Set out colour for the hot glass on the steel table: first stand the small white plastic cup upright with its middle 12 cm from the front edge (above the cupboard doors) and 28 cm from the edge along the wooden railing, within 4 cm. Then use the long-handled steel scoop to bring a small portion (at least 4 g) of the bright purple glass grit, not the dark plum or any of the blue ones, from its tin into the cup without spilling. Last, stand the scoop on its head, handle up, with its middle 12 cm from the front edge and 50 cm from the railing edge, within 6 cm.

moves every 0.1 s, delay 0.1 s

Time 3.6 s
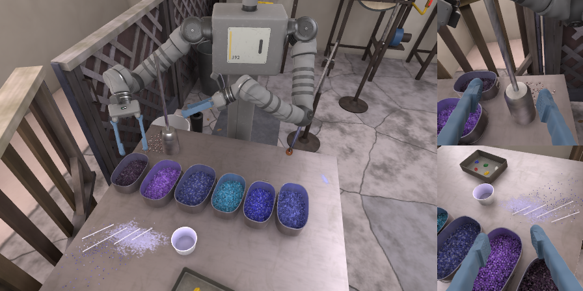C544 R428664407524567430405500468060e401666522 L466666465409542498512531594080e594683484

L480529499524489496500
L486520499517492497500
L492511499
L497505500504498499500
hold
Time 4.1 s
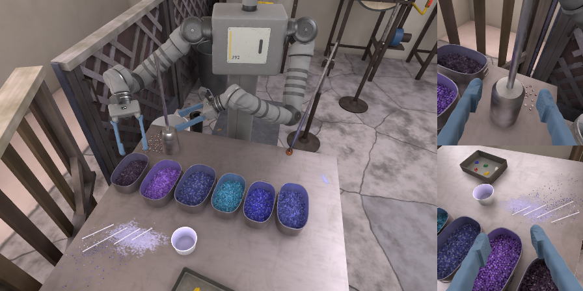C544 R428664407524567429405500469060e401666522 L459676465412547500500500600080e583688492

L500500500
hold
L499500500500500500480
L495503500
L489506500500500500465
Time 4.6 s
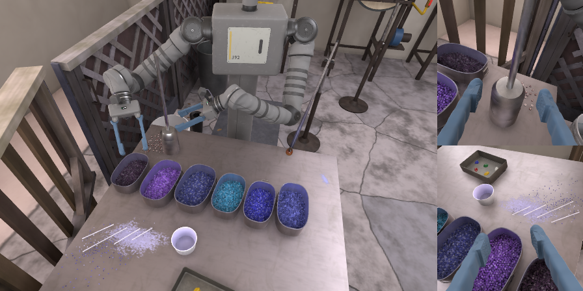C544 R428664407524567429405500468060e401666522 L458676465412547500499500600080e583688492

L480511500
L474514501e482499504
L473516501
L475514501
L481511500
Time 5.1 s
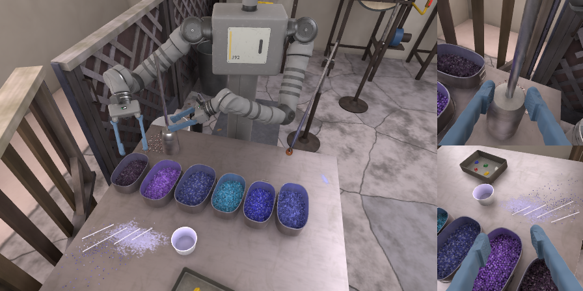C544 R428664407523567429405500469060e401666522 L449682465412547500500500600045e577688493

L487507500
L493504500
L497501500
hold
L500500500500500500460
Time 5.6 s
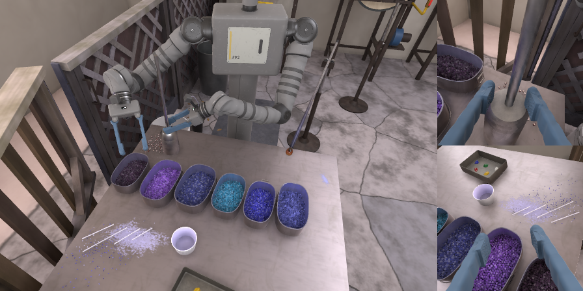C544 R428664407524567429405500469060e401666522 L445684465412547500500500600045e572688494

L500500500500500500460
L500500500500500500460
hold
L500500500500500500466
hold
